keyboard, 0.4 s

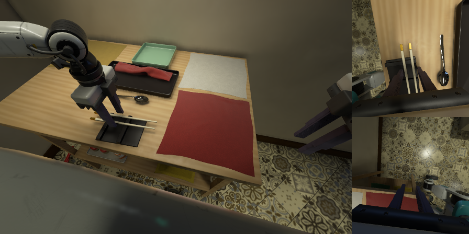R 336 324 153, -1 100 0, -25 0 -97, 36. L -213 390 280, 0 100 0, 18 0 98, 49. Base. Head 14 54. Camera 423, 0 81 58, 100 0 0

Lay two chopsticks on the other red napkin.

L> f2 x9
